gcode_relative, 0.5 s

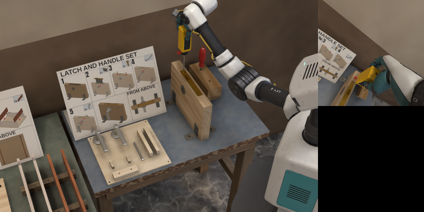R 577 -519 390, 1 1 -100, 76 -65 0, 35, tips 16 22 124, 24 72 125, 6 72 125, -11 43 56, -22 41 51. Base. Camera 5 871 1498, 31 -63 -71, -90 -44 0

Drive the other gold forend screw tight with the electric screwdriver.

G91 G1 X-0.2 Y-0.1 Z-3.7 A-0.4 B0.2 C0.0 S20.6
M100 (thumb) 1.1 0.1 0.8
